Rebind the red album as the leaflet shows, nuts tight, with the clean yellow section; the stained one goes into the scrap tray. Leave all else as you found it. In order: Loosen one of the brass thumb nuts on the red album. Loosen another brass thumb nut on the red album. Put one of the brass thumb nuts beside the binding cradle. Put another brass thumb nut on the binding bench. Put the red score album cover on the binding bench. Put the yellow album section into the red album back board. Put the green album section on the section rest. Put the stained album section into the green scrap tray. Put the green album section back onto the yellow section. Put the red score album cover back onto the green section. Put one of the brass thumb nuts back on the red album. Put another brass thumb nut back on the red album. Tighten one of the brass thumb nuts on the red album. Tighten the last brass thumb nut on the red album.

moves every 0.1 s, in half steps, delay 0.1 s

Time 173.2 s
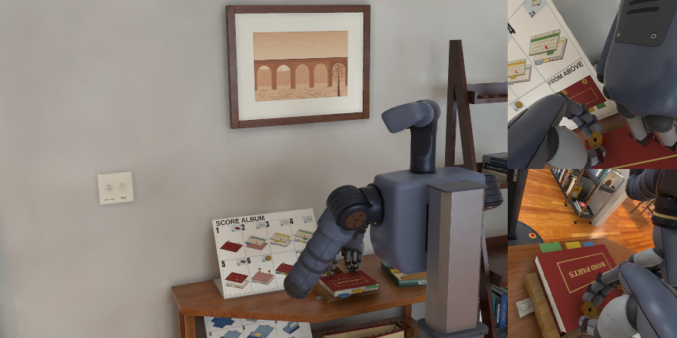C512 R589709750500600500441500419018t515529624i524561625m506562625r490543556l478542551e670651738 L563709742500600500553500415017t515470624i523438625m506438625r490457556l478458551e528685660

R500508500 L500508500
R500504500
Lt500492498
hold
hold
R500502500500522500500 L500500500500522500500
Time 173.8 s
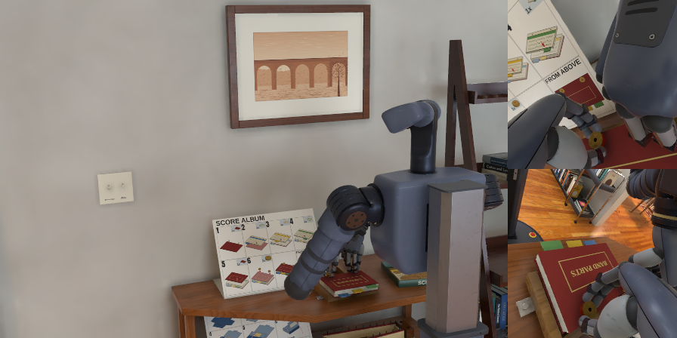C512 R589710750500600500441500419018t515529624i524561625m506562625r490543556l478542551e670651738 L563710742500600500553500415018t515471624i523438625m506438625r490457556l478458551e528686660

R500502500500550500500e546502497 L500502500500548500500
R500502502500574500500 L500502500500572500500
R500502502500590500500t501511497 L500502500500590500500t499490497
R500502502500594500500t502512497i499496499m500493497 L500502498500594498500t499489497i499505498m500505498
R500502502500590500500m500492497e552530474 L500502498500592498500
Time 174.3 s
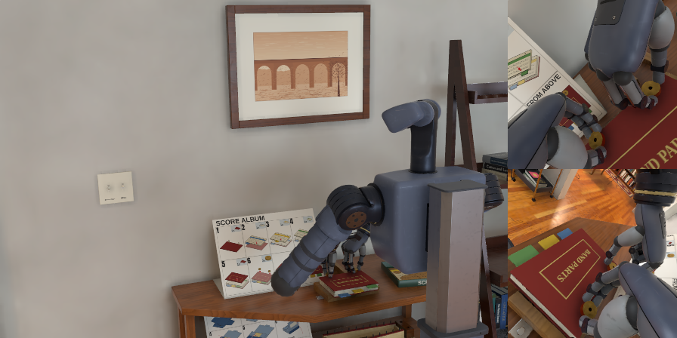C512 R589710750501600500406501466018t515529624i524561625m506563625r490543556l478542551e686652736 L563710742499600500496500400017t516471624i523438625m506438625r490457556l478458551e511676655

R500502500500590502500e534570451 L500502500500592498500
R500502502500594502500e516578444 L498502500500594498500
R502502502500596500500 L498502500500594498500
R500502502502598498500 L498502500500596498500
R500504502502600498500 L498502500500598498500
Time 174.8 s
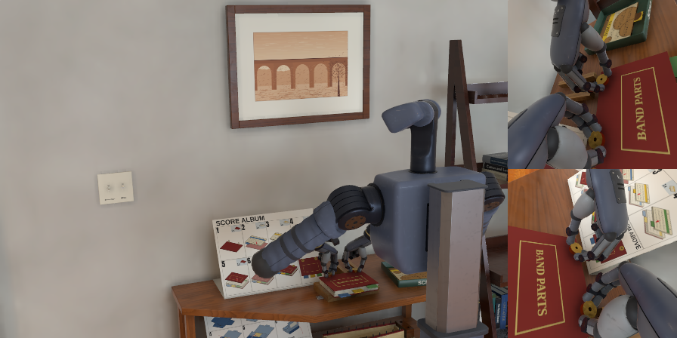C512 R589710750500600500413500550018t516530624i524562625m507563625r490543556l478542551e688669724 L563710742499600500421499438017t516470624i523437625m506438625r490457556l478458551e502663663

R500502502502600500500 L498502500500600498500
R500502502500600500500 L500502500500600500500
R500502502500598498500e416534473 L500502500500598500500
R500502500502570498500 L500500500498570500500
R500502500502530498500e471502499 L500500502498530500500
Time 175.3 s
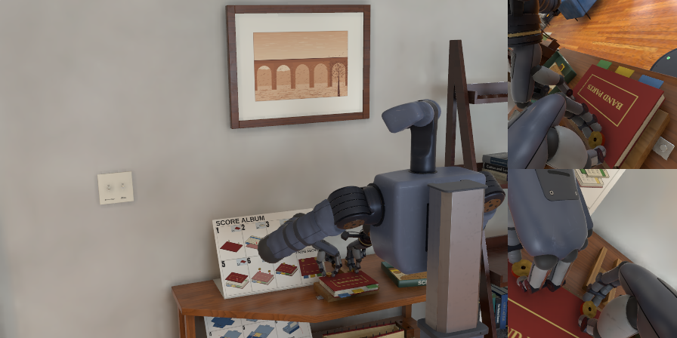C512 R589710751499600500479500598018t516529624i524561625m507563625r490543556l478542551e673679716 L563710742500600501401500517017t515470624i523438625m506438625r490457556l478458551e509660677

R502502500
hold
Rt500510497i499496499m499493497 Lt499493498i500504499m500504498
Rt500505499i500498500m500497499 L500502500t499497499i500502499m500502499
Rt500499500i500501500m500501500 Lt500501500i500499500m500499500
Rt500498500i500502500m500502500 Lt500502500i500498500m500498500
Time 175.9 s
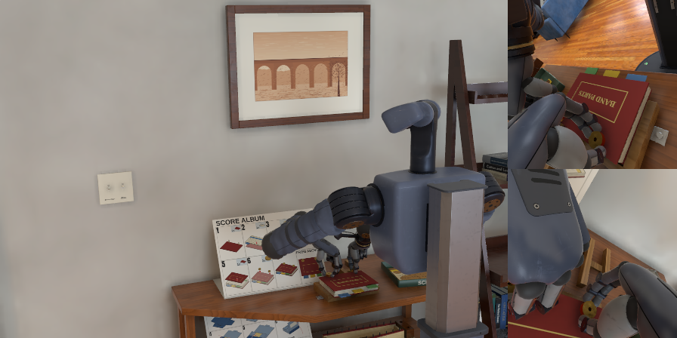C512 R589710751500600500492500600019t516528624i524562625m507563625r490543556l478542551e670679716 L563710742500600500404500529019t515471624i523437625m506437625r490457556l478458551e511659681

R500502500500496500500t500497500i500503500m500503500 L500502500500498500500t500503500i500497500m500497500
R500502500500470500500t500496500i500504500m500504500 L500502500500470500500t500504500i500496500m500496500
R500500500500432500500t500496500i500505500m500505500r500498502l500499501 L500500500500432500500t500503500
R500498500500408500500t499498500i500505500r500497504l501498505 L500498498500408500500m500496500r500500503l500501501
R502498498498398500500r500498506l500499504e576448537 L500498498500400500500i500498500r500500504l501502505
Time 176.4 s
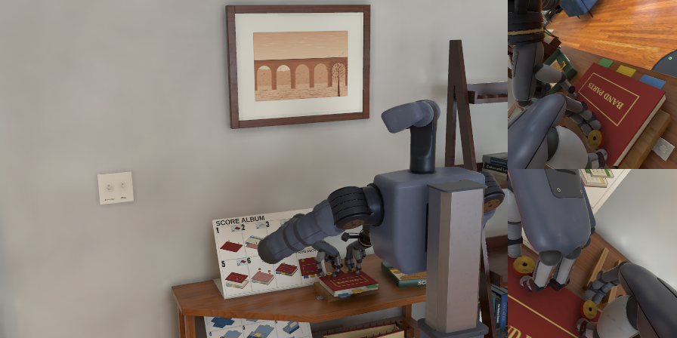C512 R589711751501600500459500591029t516524624i524568625m507569625r490542557l478541552e676677718 L562711742499600500400499496027t515475624i523432625m506433625r490457556l478458551e508661675

R502498500498396500500l501498504 L502498500502398500500r500501503l500502504e482530426
R500498502498398502500r500500502l501498503 L504500501502400498500r500502506l500500504e517566428
R500500502498402502500r500500502l501499503 L502500502502402500500l500501504e543580435
R500498502498410502500r500500502 L500500500502408500500r500500503l501501504
R500498502498414502500r500500502 L500498500502412502500t500501500r500500502
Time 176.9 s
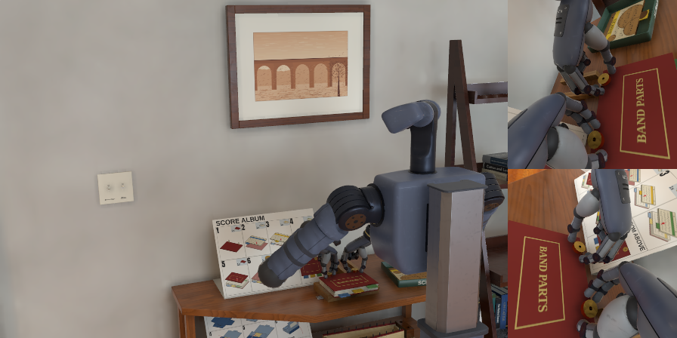C512 R589711751501600500401501513031t515524624i524570625m507570625r490540564l479539558e690660730 L563711742501600500451500413030t515476624i523431625m506430625r490459564l478461558e510676654

R498498500498412502500r500500502l500500502 L500500500500412502500
R498498500498410502500r500500502 L500500502500410502500i500499501l500500501
R498498500498406500500 L500500502500406502500r500501501
R498498500500398500500 L500500500500398502500
R498498500500412500500 L502498500500412500500
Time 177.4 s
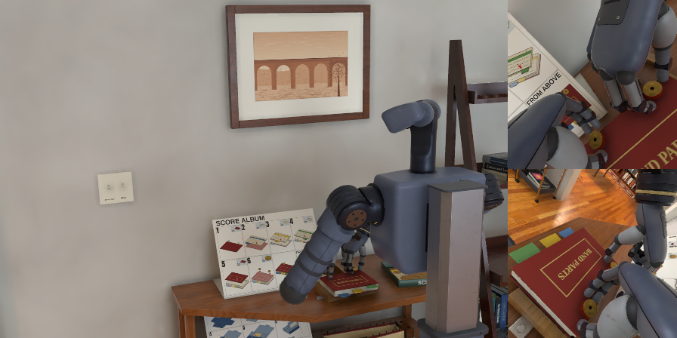C512 R589711751500600500426501432031t515524624i524570625m507570625r490540566l479539560e674655736 L562711742501600500535500406031t515476624i524430626m506430625r490460566l478461560e530688654

R500498500498454500500 L502500500498452502500
R500500500500486500500 L502500498498486502500
hold
hold
hold
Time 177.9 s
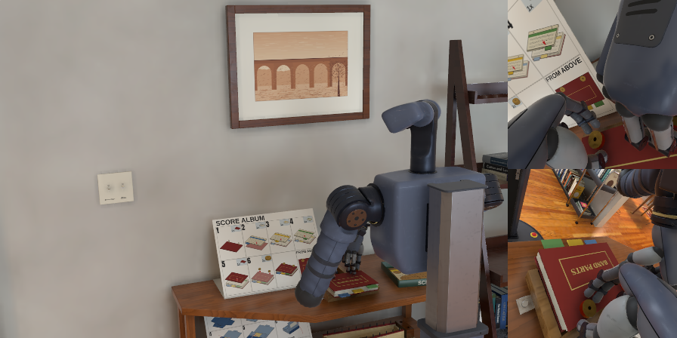C512 R589711751500600500442500418031t515524624i524570625m507570625r490540566l479539560e668653737 L563711742500600500554500416031t515476624i524430626m506430625r490460566l478461560e536690656

hold
hold
R500502498 L500500500
Re501494504
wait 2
Rt500503500i500497500m500497500 Lt500498501i500505500m500502501
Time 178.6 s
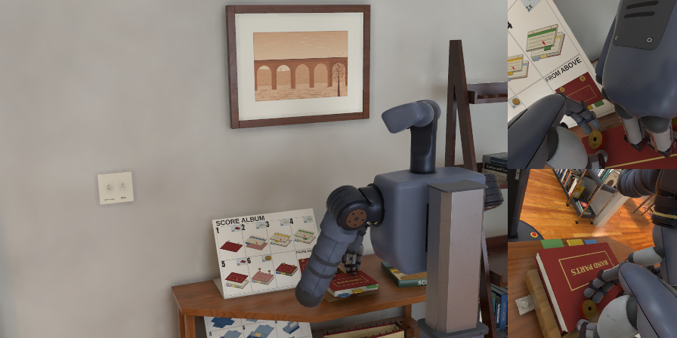C512 R589711750500600500442500418031t515524624i524570625m507570625r490540566l479539560e668653737 L563711742500600500554500416031t515476624i524430626m506430625r490460566l478461560e536690656

R500500500500502500500t500505500i500495500m500495500 Lt500496501i500506500m500504501
Rt500505500i500495500m500495500 L500500500500502500500t500496500i500507499m500505500
R500500500500502500500t500505500i500495500m500495500 Lt500494500i500507500m500506500
R500500500500504500500t500499500i500495500m500495500 L500500500500504500500t500494500i500506500m500506500
R500500500500506500500t500499500i500495500m500495500 L500500500500506500500t499500500i500500499m500505500
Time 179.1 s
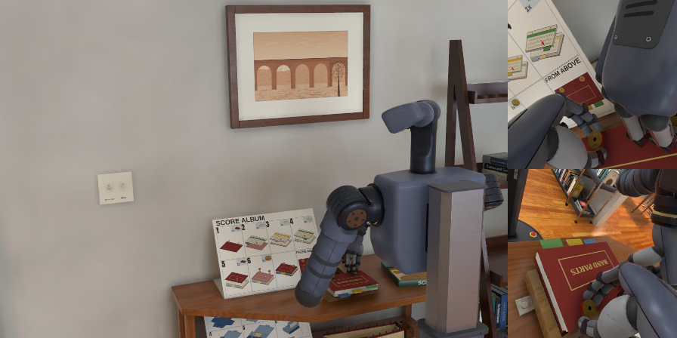C512 R589711751500600500441500419020t515528625i524564626m507563625r490540566l479539560e669653737 L563711742500600500553500415020t515472625i524437626m506436626r490460566l478461560e536690656

R502500500500510500500i499500500m500497500 L500500500500510500500t500496499i500503499m500502499
R502500500500518500500t500507499i499498499m500499499l500500499 L500500500500518500500t500491497i499506498m500503498r500500498l501500499
R500500502500540500500t501511497i499496498m499496497r500500497l500500498 L500500500500540500500t501489497m500503498r500500497l501500497
R500500502500562500500t501514496i499494498m499494497l501500497 L500500500500564500500r500500497
R500500500500580500500t502512497i499494498r500500497 L500500500500580500500m500504498r500500497l501500497
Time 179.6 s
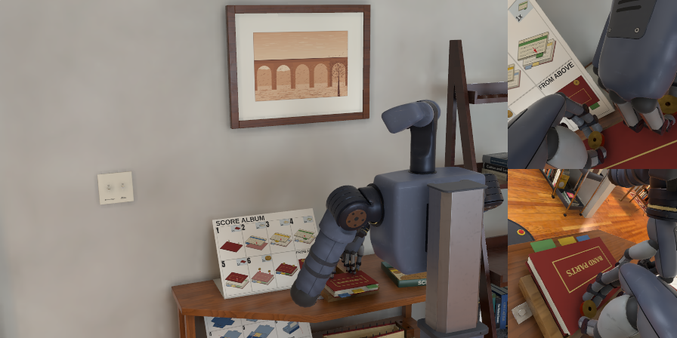C512 R589711751501600500423500436018t515529624i524562625m506562625r490540564l479539558e677655736 L563711742500600500531500405018t516471624i524438626m506438625r490460564l479461558e527688653

R500498498500590500500i499493498r500500497l501501497 L500500500500590500500t500489497i499507498r500500497l501500497
R500498498500592502500r500500497e555530469 L500500498500592498500t500488497m500505498r500500497
R500500498500590502500r500500497l500500498e538544462 L500500498500590498500r500500497l500500498
R500500498500590500500r500500497l500500498 L500498498500590498500t499488497r500500497l500500498
R500500498500592500500 L500500500500592498500
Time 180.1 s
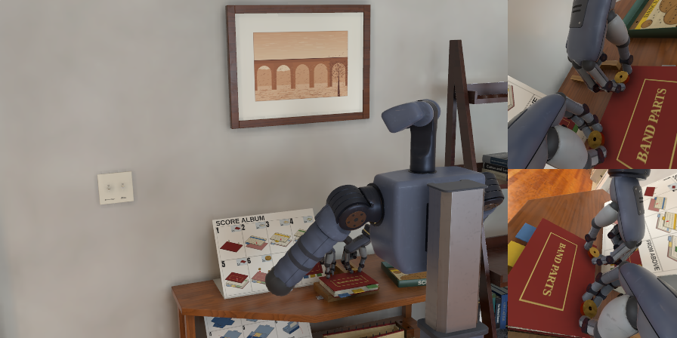C512 R589711751500600500401500513017t514529624i524561625m506561625r490540560l479539555e690663728 L563711742499600500451499413017t516470624i524438626m506438625r490460560l479461554e509674655

R500500500500596500500t502512497r500501498l500501498 L498500500500596498500r500499498l500499498
R500500500502602500500 L498500500500602498500
R498500500502608498500 L500500500500606498500
R498500500500610498500r499501499l500501499 L500500500500610498500i498508498r499499499l500499499
R498498500500606500500 L500500500500606498500
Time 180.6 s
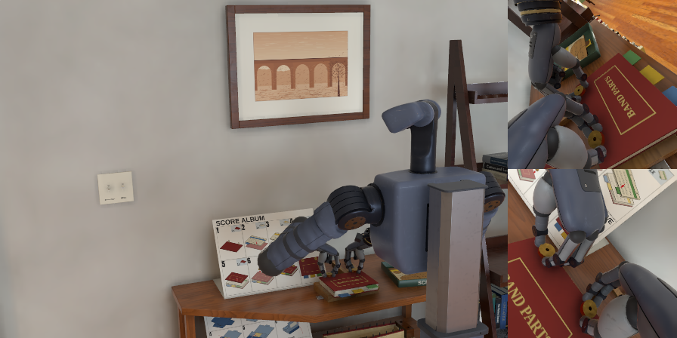C512 R589711751500600500444500583017t514529624i524561625m506561625r491541558l479540552e683674720 L563711742499600500402499478017t516470624i524438626m506438625r491459557l479460552e508667668

R500498498502570498500 L500498502500570500500
R500498498501528496500t503512497r500501499l500501499 Lr500498499l500499500
L500498500498506500500
hold
L500500500500500500500
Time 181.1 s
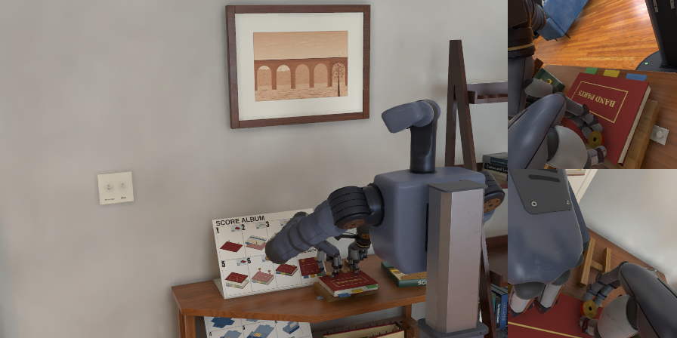C512 R589711751500600500492500600017t514529624i524561625m506561625r490542556l478542551e669680715 L563711742500600500405500530017t516470624i524438626m506438625r490457556l478458551e514663680

R500500498 Lt499492498i499506498m500503499
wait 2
Rt502507499i499497499m500497499 Lt499495499i500503499m500502499
Rt500501500i500499500m500499500 Lt500499500i500501500m500501500
R500498498500498500500t500499500i500501500m500501500 L500500498500498500500t500501500i500499500m500499500
R500500498500490500500t500497500i500502500m500502500 L500500498500490500500t500502500i499497500m500497500
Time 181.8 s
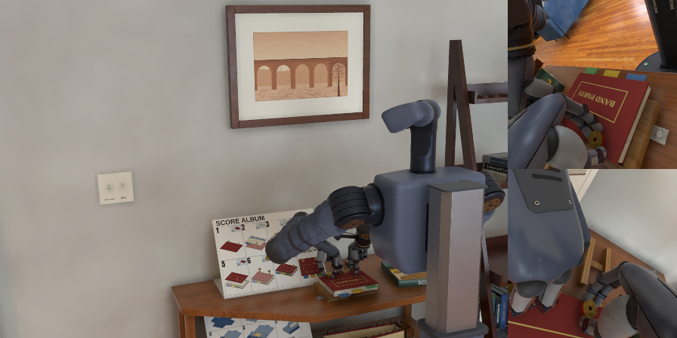C512 R589711751501600500492500600019t514529625i524562625m506563626r490542556l478542551e669680715 L563711742500600500404500530019t516472625i524437626m506437626r490457556l478458551e514663680

R500500500500458500500t500496500i500503500m500503500e540484519 L500500498500458502500t500503500i499496500m500496500
R500500500500424500500t500495500i500506500m500507500r500499502l500499501 L500500500500424502500t500506500i500492500m500494500r500501502l500501501
R502500500498404500500t501497500m500506499r500500504l501498503 L500500500500404500500t500503500i500495500r500502504l501502503
R502500500498394500500r500499503l501498506 L502500498502394498500r500501503l501502506
R502500502498394502500m500501500r500499506l500500504e561438544 L502498498502394500500r500501506l500500504e486530425
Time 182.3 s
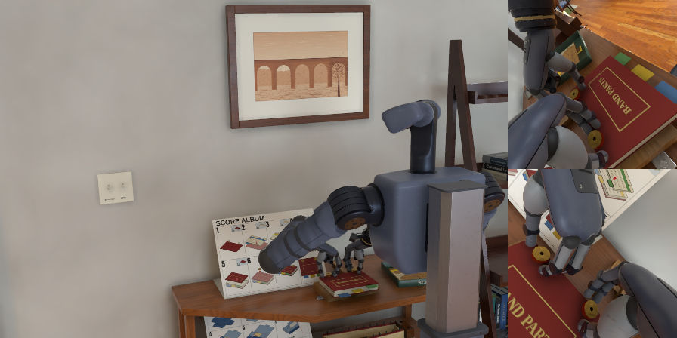C512 R588711750501600500429501571031t515524624i524569625m506570625r490542560l479540554e685672722 L563711742499600500408499461031t516477625i524430626m506431626r490459559l479460554e507668664

R502500500498398502500l500499502 L502498500502400500500l500500502e517548436
R502500500498404500500i500499500r500499505l500500502 L502500502502404500500t499500500r500501505l500500502
R502500502498408502500r500500502 L500500500500408500500r500500502e542550464
R503500504498410502500r500500502l500500502 L500500500500410500500r500500502l500500502
R501500504500410502500 L500500500500410500500
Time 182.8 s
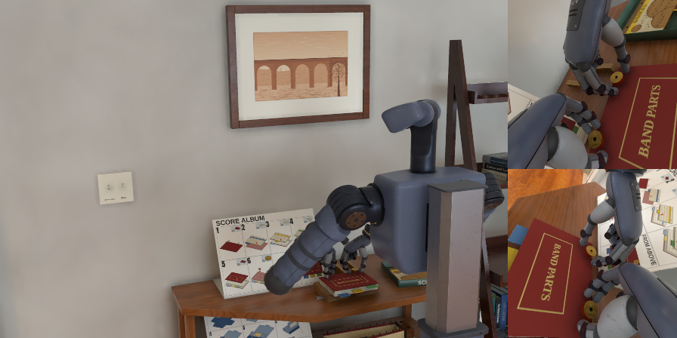C512 R589711750501600500400501497031t515523624i524570626m506570625r490540565l478540558e689660731 L563711742500600500465500406031t515477625i524430626m506430626r490460565l478460558e512678653

R500500502500408500500 L500500500500408502500
R500500500498402500500l501500501 L500502500500402502500l501500501
R500500500498400500500 L502500500500400502500
R500498500500432500500 L502500500498432502500l501501501
R500498500500474500500 L502500500498474502500
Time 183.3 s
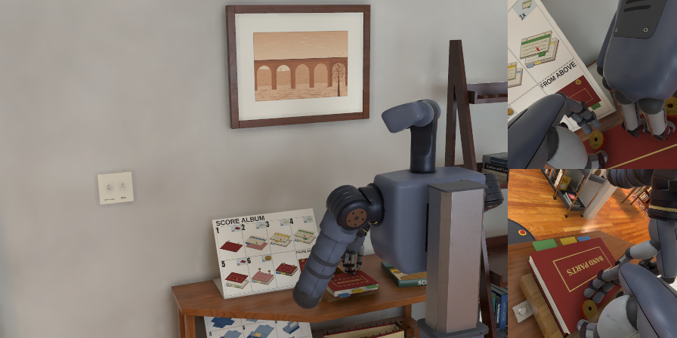C512 R588711751499600500438500422031t515523624i524570626m506570625r490540566l479540559e672655736 L563710742501600501549500413031t515477625i524430626m506430626r490460566l479460559e534690654

Rl500499500 L502500500
hold
hold
hold
Rt500505500i500494500m501495500 Lt500493500i500507500m500506500
R500500500
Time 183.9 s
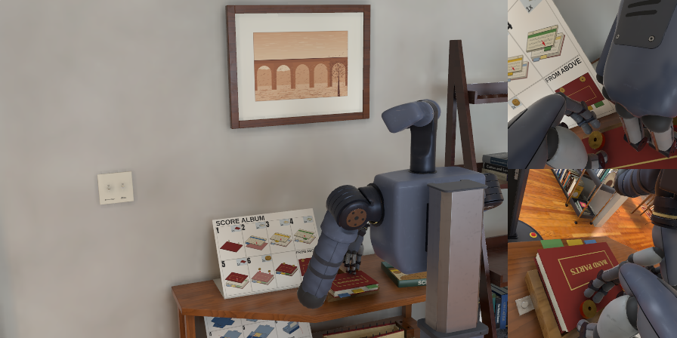C512 R589711751500600500442500419029t515524624i524568626m506569626r490540566l479539559e669654736 L563711742500600500554500416029t515475625i524431626m506432626r490460566l479461560e538691655

Rt500505500i500494500m500495500 Lt500493500i500508500m500506500
R500500500500502498500t500505500i500494500m500494500 L500500500500502500500t500499499i500507499m500506499
R500500500500504498500t500499500i500494500 L500500500500504500500i500503499m500506499
R500500500500506500500t500499500i499499500m500494500 L500500500500506500500t501494499i500504499m500501499
R500500500500510502500t501506499i499497499m500498499 L502500498500510500500t501488498i499505499m500501499r500500498l500500498
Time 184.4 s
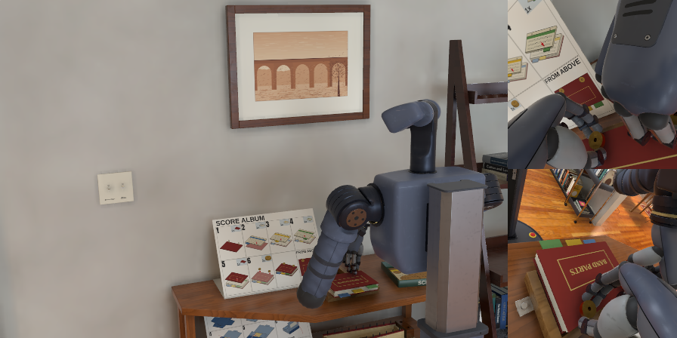C512 R589711750500600500440500420020t515527625i525562626m507562626r490540566l479539559e668654737 L563711742500600500552500415019t515473624i524438626m506439626r490460566l479461560e538691655

R502500502500520500500t501513497i499495498m499498498r500500497l500501498e523498502 L502500498500518500500t501484496i499507498m500503498r500500497l500500497
R502500502502540500500t501514497i499494498m499497498l501500497 L500500500500540500500i498508497m500506498l501500497
R500500500502562500500t502510497r500500497l501501497 L500500500500562500500i498509497r500500497l501500497
R500500498500580500500m500496498r500500497l501501498 L500500500500580500500r500500497e418462487
R500500498500590502500r500500497l500500498 L500500500500592500500r500500497l500500498
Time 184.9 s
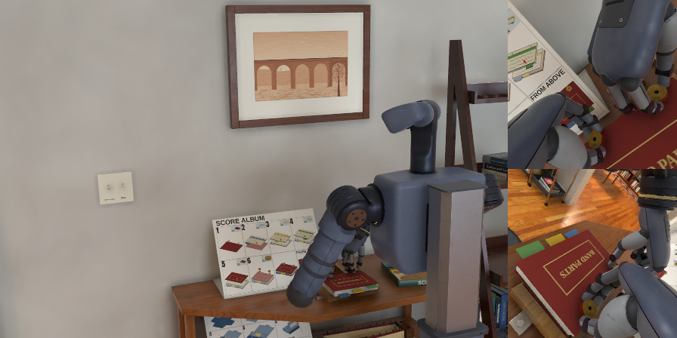C512 R589711751501600500411501455018t514529624i524562626m506562625r490540562l479540556e681655735 L563711742499600500509500400017t515470624i524438626m506438625r490460562l479461555e524686652

R500500498500592502500r500500497l500500498e555536467 L500500500500594498500r500500497l500500498
R500500500498590502500t503511497i499494498r500500497l500500498e535550461 L500500500500590498500
R500500500500590500500t503513497i499493498m500495498l500501498 L500500500500588498500r500499497l500499498
R500500498500592500500r500501497l500501498 L500500500500592498500
R500500500500596500500l500501498 L498500500500594498500e486464545
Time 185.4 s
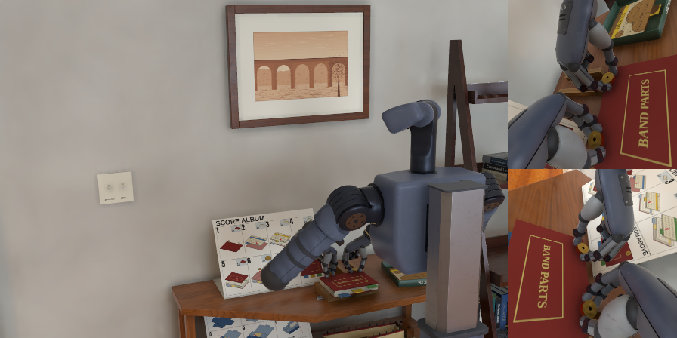C512 R589711751500600500405500530017t514529624i524561626m506562625r490540559l479540553e690663728 L563711742499600500436499423017t515470624i524438626m506438625r491460558l479460553e510675655

R498500500500602500500 L498500500500600498500i499508498r499499499l500499499
R498500500502608498500r499501499l500501499 L500500500500606500500
R498500500502610498500 L500500500500610500500
R498500498500606498500 L500500500500606500500r500499499l500499499
R500500498500570498500t504513497r500502499 L500498500500570498500
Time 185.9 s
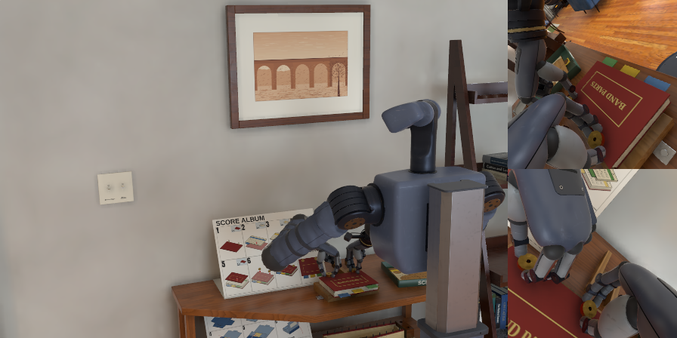C512 R589711751499600500471500596017t513529624i524561626m506562625r490541557l478542551e678677718 L563711742500600500400500509017t515470624i524438626m506438625r490458557l478459552e511666672

R500500498502528498500 L500498500498526500500
hold
hold
Rt503510497i498494498m500496498 L502500500500500500500t501489497i499507498m500504498r500499500
Rt501504499i499498499m500498499 Lt500496499i500503499m500502499
R500500498498498500500t500499500i500501500m500501500 L500500498500498500500t500501500i500499500m500499500r500501500
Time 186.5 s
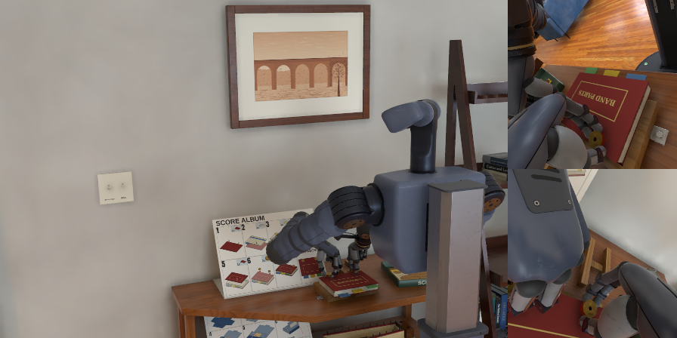C512 R589711751500600501492499600017t514530624i524561626m506562625r490543556l478542551e669681714 L563711742500600500404500530017t515470625i524438626m506438625r490457556l478458551e515664680

R500500500498490500500t500498500i500502500m500502500 L500500498500492500500t500502500i500498500m500498500r500501500
R500500500500458500500t500497500i500503500m500503500 L500500500500460500500t500503500i499496500m500496500
R500500498500424500500t500496500i500504500m500504500 L500500500500424500500t500503500i500495500m500496500
R502500498500402500500t501495500i500507500m500505500r500499502l500500502e582458538 L500500498500402500500t500504500i500493500m500494500r500502502l500501501
R504500499500394500500i500505500r500498506l501498505 L500498498500394500500t500502500m500496500r500501506l501502505
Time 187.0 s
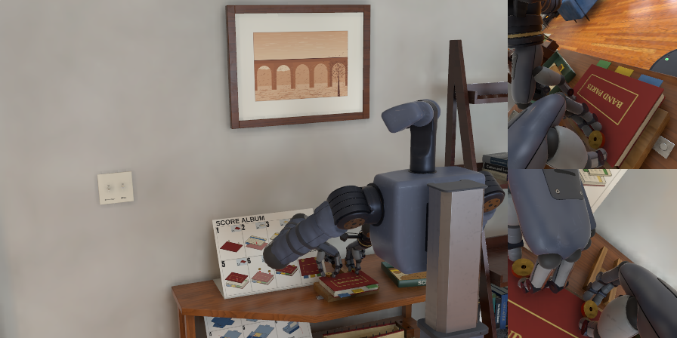C512 R588711751500600500463500593024t514526624i524565626m506566625r490543556l478542551e677678717 L563711742500600500400500500025t515474625i524434626m506434625r490458556l478458551e511666673

R504500501500394500500t501498500r500499504l500499503 L500498500502394500500i500498499r500501505l500501504
R502500500498398500500t501500500r500497504l501498505 L500500500502398500500l500501503
R500498498498404502500t500501500i500498499r500498504l500499504 L500500500502404500500r500500502l500500502e518538454
R500498498498408502500t500501500i500497499e497446539 L502500500502410500500r500500502
R502498500498410500500l500500502 L502500500500410502500r500500502l501500502
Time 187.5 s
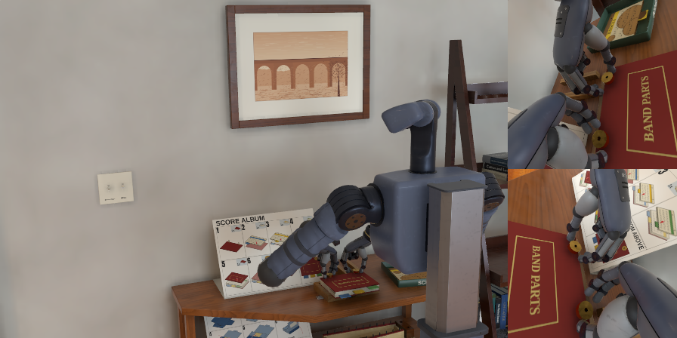C512 R589711751501600501403501522033t515523624i524572626m506570625r490539563l479539557e689663728 L563711742500600500443500418031t515476625i524430625m506430625r490460562l478460556e508674655

R502498502498410500500r500501502 L500498500500410502500r500500502
R500500502498408500500 L502500502500408502500r500500502l500500502
R500500502498402500500 L504500501500400500500t504497499r500500502
R500500500498400500500 L506500501500398500500t506496499
R500498500498432502500i500501500 L506498501500432502500t509494499l500500501
